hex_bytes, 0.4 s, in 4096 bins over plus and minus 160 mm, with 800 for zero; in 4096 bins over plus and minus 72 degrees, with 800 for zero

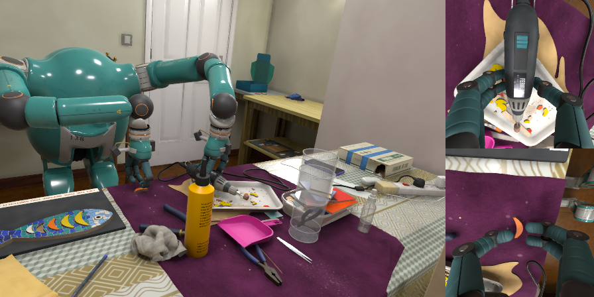R -204 429 853, 1 100 -1, -65 2 76, 18, tips 0 -18 130, 12 16 131, -12 17 131. L 12 395 881, -4 99 16, 58 -11 81, 39, tips 0 28 145, 12 -29 147, -12 -28 146. Base. Camera 450, 3 32 95, 99 -11 0

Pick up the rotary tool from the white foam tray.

88481558184D76EA3984F8006E58908009438C280093D8C296ABFF7688258127E9CF9800800800800800800800800800800800800
